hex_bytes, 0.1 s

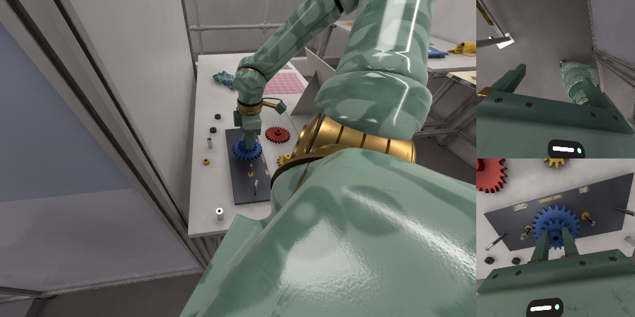R 33 391 425, 1 100 1, 12 1 -99, 25. L -473 284 -268, 0 100 1, 47 -1 88, 110. Base. Head -62 48. Camera 1335, 0 74 67, 100 0 0

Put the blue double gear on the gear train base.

7FF7FF80F800800800E8C800800800800800800000800800800800800
